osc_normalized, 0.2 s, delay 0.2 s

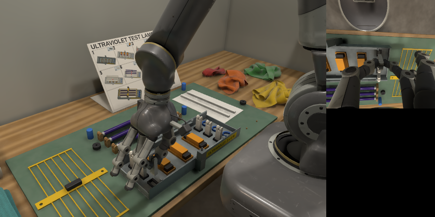R 365 137 108, 1 7 -100, 5 100 7, 5, tips 0 -15 175, 30 99 175, 0 13 177, -30 99 175. Base. Camera -7 495 565, 59 -63 -50, -72 -69 1

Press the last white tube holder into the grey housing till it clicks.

[0.001, 0.003, -0.036, 0.000, -0.001, 0.005, 1.00, 0.000, 0.000, 0.000, 0.000, 0.000, 0.000, 0.000, 0.000, 0.000, 0.000, 0.000, 0.000, 0.000, 0.000, 0.000]
